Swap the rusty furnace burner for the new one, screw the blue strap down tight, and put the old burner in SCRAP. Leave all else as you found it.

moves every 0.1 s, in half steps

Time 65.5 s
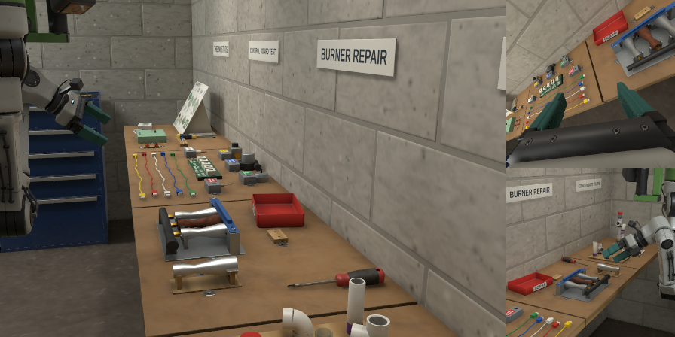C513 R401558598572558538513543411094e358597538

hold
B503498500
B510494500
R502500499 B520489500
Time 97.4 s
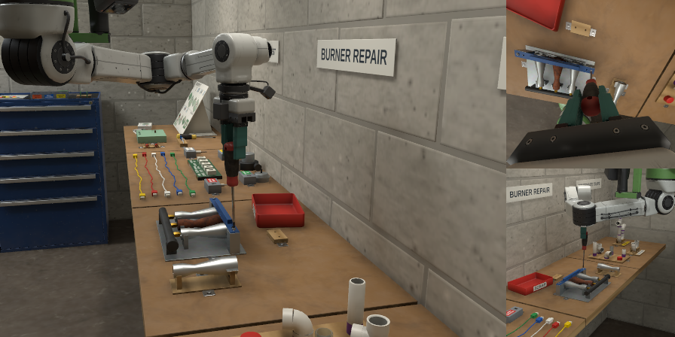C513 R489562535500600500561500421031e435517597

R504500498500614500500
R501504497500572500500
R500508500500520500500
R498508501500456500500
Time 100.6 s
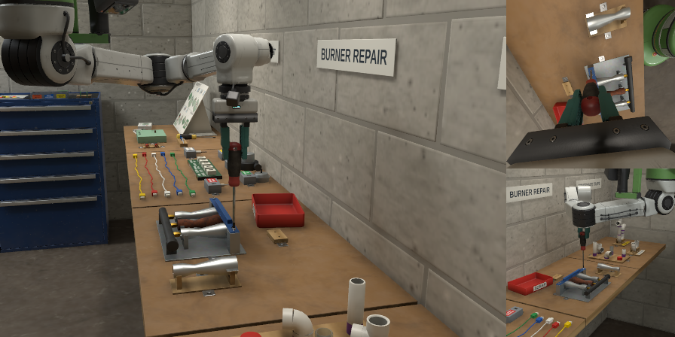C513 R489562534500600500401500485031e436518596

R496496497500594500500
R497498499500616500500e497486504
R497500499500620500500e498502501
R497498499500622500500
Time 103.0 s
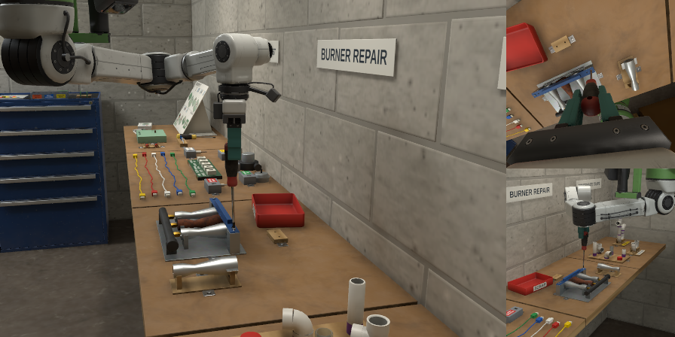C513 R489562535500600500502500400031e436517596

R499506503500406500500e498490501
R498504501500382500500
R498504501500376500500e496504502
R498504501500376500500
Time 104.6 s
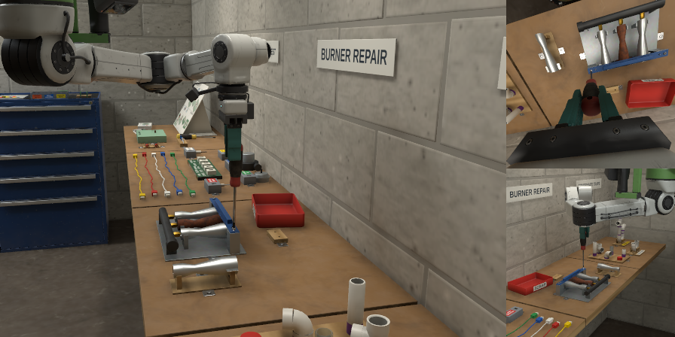C513 R488562534500600500481500598031e436517597

R502504499500376500500e502496499
R502504499500376500500
R503504501500376500500e500508500
R503504501500376500500e500506500
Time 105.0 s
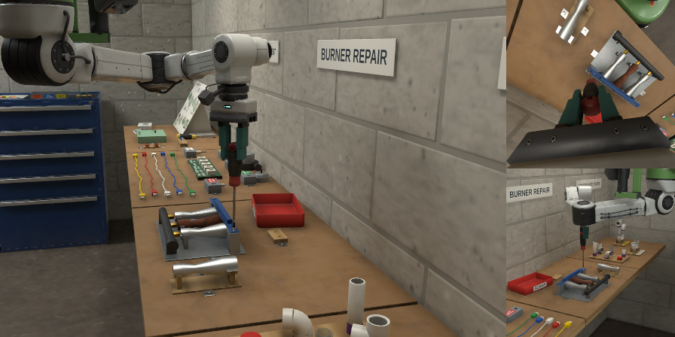C513 R489562534500600500407500537031e436517596

R503504501500384500500e502494499
R503504501500426500500
R500504500500470500500
hold
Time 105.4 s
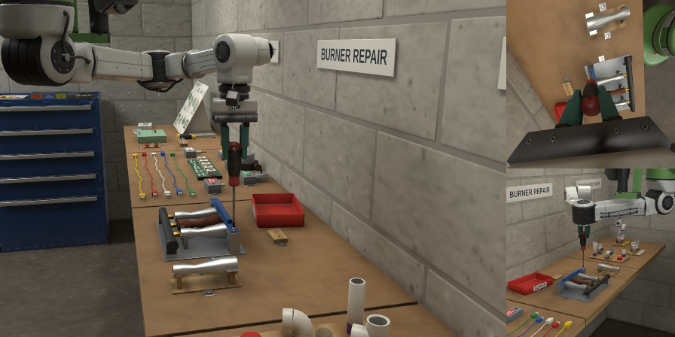C513 R489562534500600500401500483031e436516596

hold
R500500500
R500496500500508500500e503512496
R499494498500548500500e500508500
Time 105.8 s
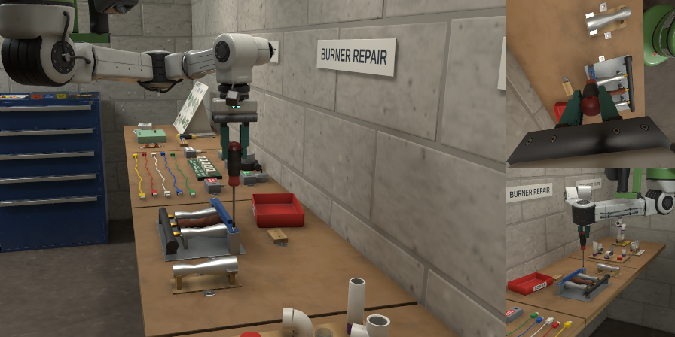C513 R489562534500600500401500485031e436517596

R497496499500592500500
R497498499500616500500
R497500499500622500500e500492500
R497498499500622500500
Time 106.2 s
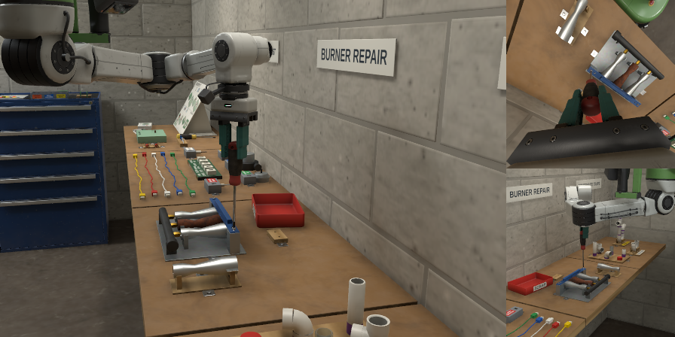C513 R489561534500600500412500548031e436516596

R496498502500620500500
R496500502500620500500
R498500501500622500500
R498498501500622500500
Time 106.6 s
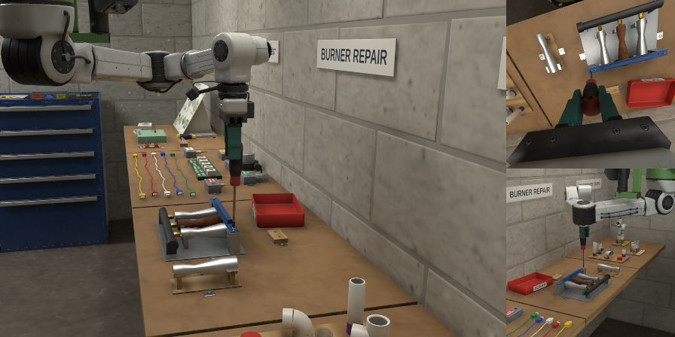C513 R488561534500600500482500598031e436516597

R499498503500622500500
R499498503500620500500
R499500503500620500500
R501500502500622500500
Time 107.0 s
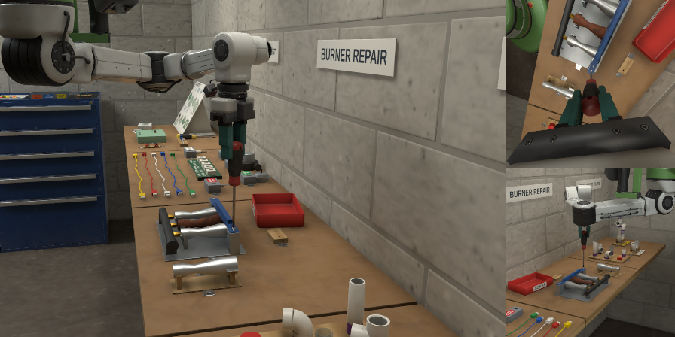C513 R488561535499600500573501569031e435516597

R501500502499622498500
R501498502499622498500
R501498502502622499500
R503498501502622499500
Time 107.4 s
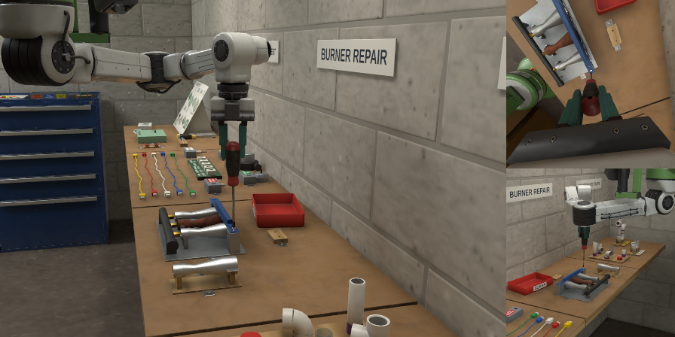C513 R488561535500600500599500486031e435516597

R503500501500620500500
R503500501500620500500
R502500499500622500500
R504498498500622500500
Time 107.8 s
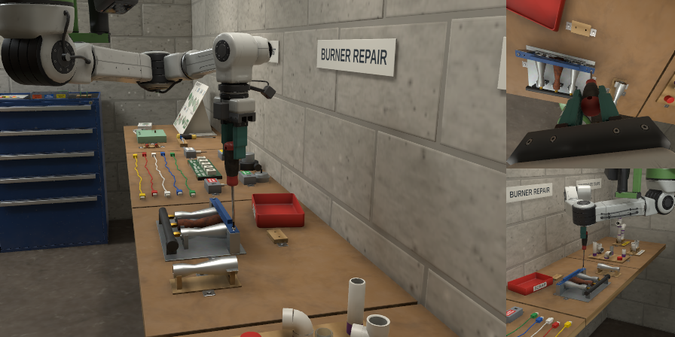C513 R489561535500600500552500414031e436516597

R504498498500614500500
R501504497500572500500
R499508498500518500500e496496505
R498506501500456500500e494496506
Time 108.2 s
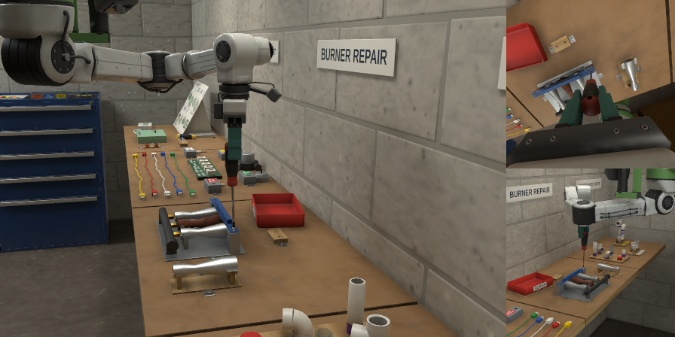C513 R489562535500600500502500400031e436516597

R499506503500406500500
R498504501500382500500e495510503
R498504501500376500500
R498504501500376500500e496500502
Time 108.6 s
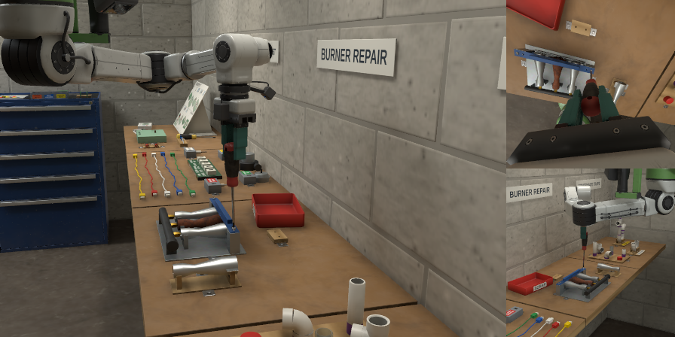C513 R489562535500600500570500429031e436517597

R497504499500376500500e498492501
R497504499502376499500
R497504499502378499500e496508502
R497504499500378500500
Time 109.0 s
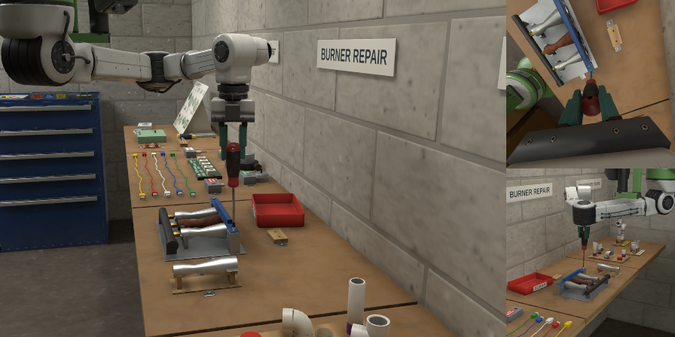C513 R488562535500600500600500509031e435516597

R499504498500376500500e500500500
R498504496500376500500e502490499
R498504496502376499500
R501504497500376500500e504504495
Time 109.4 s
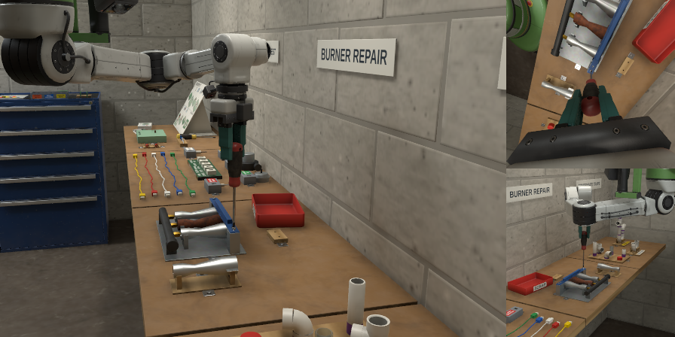C513 R488562535500600500555500583031e435516597

R501504497500376500500
R501504497500376500500e502504499
R501504497500376500500e504492498
R502504499500376500500
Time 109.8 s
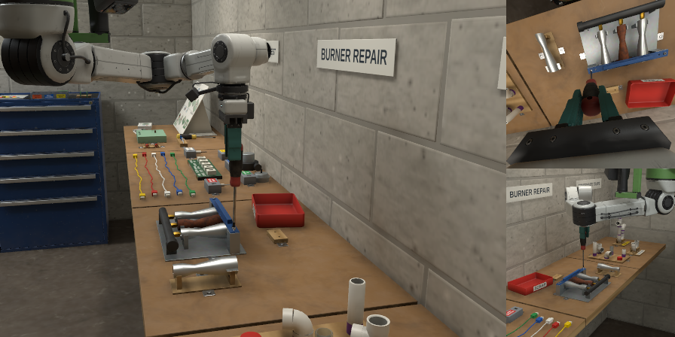C513 R488562534500600500470500595031e436516597

R502504499500376500500e502502499
R502504499500376500500
R503504501500378500500e504506495
R503504501500378500500e502496499
